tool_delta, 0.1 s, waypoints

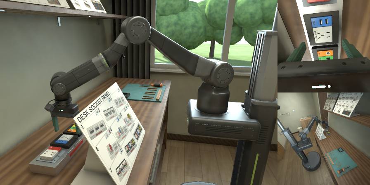R -321 453 825, 0 100 2, -97 0 22, 95. Base. Camera 541, 0 32 95, 100 0 0

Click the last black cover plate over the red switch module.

R406491502500500500500 B500500500
